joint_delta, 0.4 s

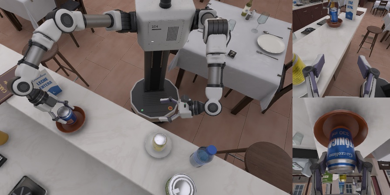R joints 136 40 56 2 -77 -100, 618 -517 90, 17 47 -86, -94 34 0, 61. L joints 124 -14 66 80 -82 58, 636 -84 109, -17 -92 -35, -98 19 0, 79. Torso joints 761. Camera 964 -186 818, -49 5 -87, 8 100 1

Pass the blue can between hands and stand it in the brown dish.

R495504507501514492490 L499500497500500502500
